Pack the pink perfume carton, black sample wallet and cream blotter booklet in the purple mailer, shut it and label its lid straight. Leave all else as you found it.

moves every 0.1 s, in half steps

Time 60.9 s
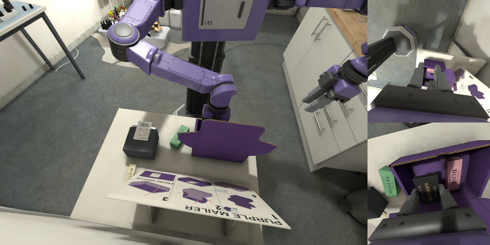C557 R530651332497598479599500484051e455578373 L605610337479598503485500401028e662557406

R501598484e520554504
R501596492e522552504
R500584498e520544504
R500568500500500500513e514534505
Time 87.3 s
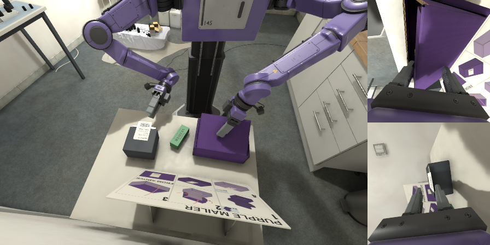C557 R465651355464515408502599515033e424585396 L538647337460590482486474404071e625554378

hold
L508504505504504500503
L513504509506506499500
L513504509506506499500
hold
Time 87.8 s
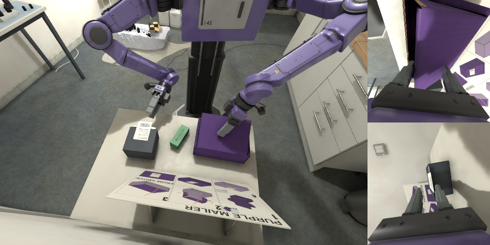C557 R465651355463515408502599515033e424585396 L539647338459590484483475405071e627555379

L506504505
hold
hold
L502502500502500500500
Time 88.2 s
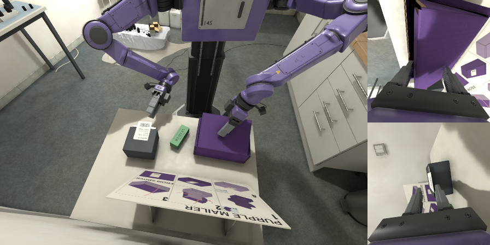C557 R465651355463515408502599515033e424585396 L540647339459590485483476404075e627555379

hold
hold
hold
R493506483e509488485 L501506506502500500510
R485512467e521478470 L503510510502500500519
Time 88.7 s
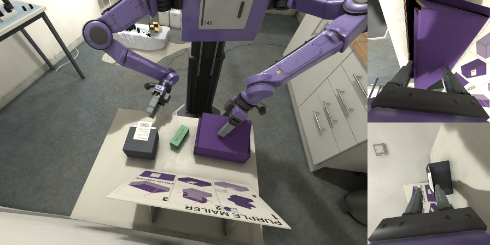C557 R465651355464515408502599515033e424585396 L540647339459590485483477404083e628555379

R476518454e528464456 L503516514
R474518449e534466455 L503518514
R479514464e525472466 L503524516500500498500
R488506479 L503532516
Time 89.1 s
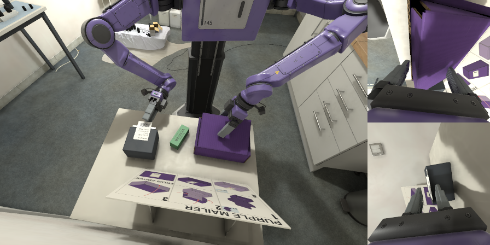C557 R462653348464515408502599515033e429580390 L541650340459590485483476404094e628555379

L503534512
L501534510
L501526508
hold
